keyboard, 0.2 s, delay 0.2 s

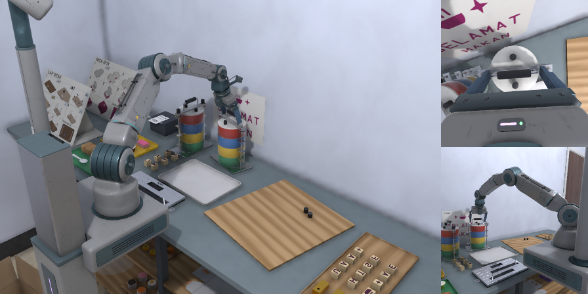R 53 853 1878, 29 94 19, 54 0 -84, 108. Base. Camera 1091, 0 47 88, 100 -1 0

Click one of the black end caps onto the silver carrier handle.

> d3 r32 s4
